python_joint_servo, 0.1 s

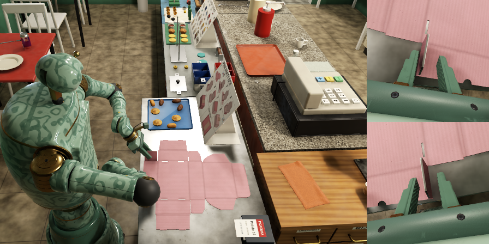R joints 94 18 -130 135 61 -103 -11, 355 -90 879, 57 3 -82, -4 -100 -7, 30. L joints 41 47 -75 139 44 -104 -69, 372 140 880, 57 -12 -81, -9 -99 9, 30. Torso joints 339. Base. Camera 393 -971 2045, 9 75 -66, 99 -10 3
right.servo_j([1.648, 0.317, -2.262, 2.363, 1.063, -1.803, -0.196])
right.gripper.move(0.030)
left.servo_j([0.714, 0.813, -1.308, 2.424, 0.763, -1.817, -1.197])
left.gripper.move(0.030)
torso.move(0.339)
base.move(0.000, 0.000, 0.000)

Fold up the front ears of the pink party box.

right.servo_j([1.557, 0.234, -2.315, 2.321, 1.081, -2.077, -0.004])
left.servo_j([0.642, 0.797, -1.386, 2.398, 0.478, -1.813, -1.158])
